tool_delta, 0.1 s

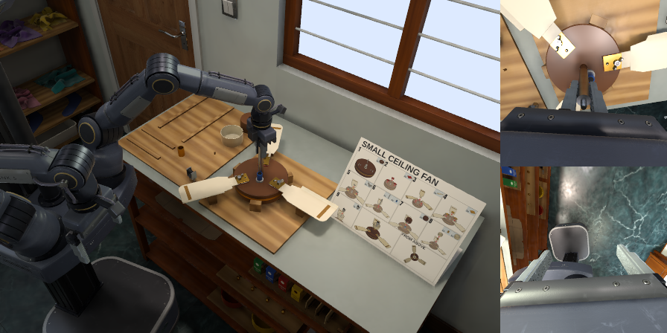R -345 801 602, 0 100 0, -39 0 -92, 110. L 29 1012 1121, 0 100 0, 54 0 -84, 18. Base. Camera 1201, -1 69 72, 100 1 0

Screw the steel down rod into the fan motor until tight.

R500500500500500500500 L500500500500501559482 B500500500
